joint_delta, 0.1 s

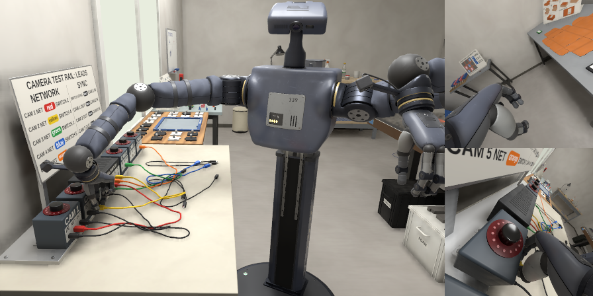R joints 90 42 -121 55 -81 103 -17, 518 -461 52, -4 2 -100, -89 -45 3, 12, tips 14 32 125, 24 59 126, 7 60 126, -10 41 65, -22 39 59. L joints 136 71 -121 119 -107 85 -98, 498 363 298, 4 -6 -100, -82 -58 0, 34, tips 15 -23 124, 24 -71 125, 7 -72 125, -10 -40 66, -22 -39 60. Torso joints 676. Base. Camera 1156 303 544, -85 -44 -31, -46 89 1

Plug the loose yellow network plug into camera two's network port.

R500500500499500500500488t501506498i499499500m500496499r500500499l500500500 L500499500500500500500499t500500500i500500500r500500500l500500500 B500500500
